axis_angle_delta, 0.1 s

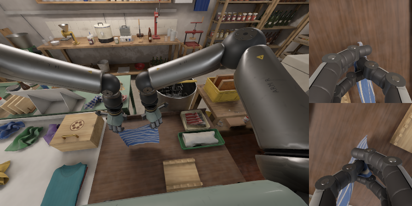R 458 -43 256, 0 -11 -99, -88 -47 5, 0, tips 0 -4 144, 23 -4 142, 0 12 150, -23 -4 143. L 452 160 259, -1 14 -99, 97 -25 -4, 0, tips 0 3 143, 23 7 143, 0 -12 150, -23 5 143. Base. Camera 136 -8 778, 68 -8 -73, -11 -99 0

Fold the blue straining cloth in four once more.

right position: 0.0 0.0 -0.2; rotation: 0.85 0.52 0.00 0.9; thumb: 0.0 1.4 -0.8; index: 0.0 -0.1 0.0; middle: 0.0 -1.9 -0.8; ring: 0.0 -0.1 0.0
left position: -0.1 0.1 0.0; rotation: 0.41 0.16 -0.90 2.6; thumb: 0.0 -1.2 -0.6; index: 0.0 0.0 0.0; middle: 0.0 1.8 -0.8; ring: 0.0 0.0 0.0
base: 0.0 0.0 0.0
